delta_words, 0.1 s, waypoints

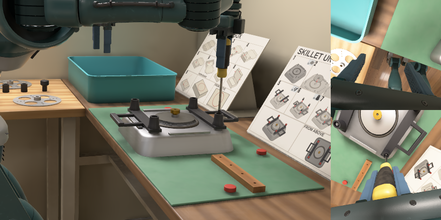R 160 203 1293, 0 100 0, 42 0 91, 29. L -194 230 1637, 2 100 0, 49 -1 -87, 80. Base. Camera 1241, 1 25 97, 100 -6 0

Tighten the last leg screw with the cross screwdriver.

R down 3 away 1 cw 31 close 29 L right 1 near 1 B500500500
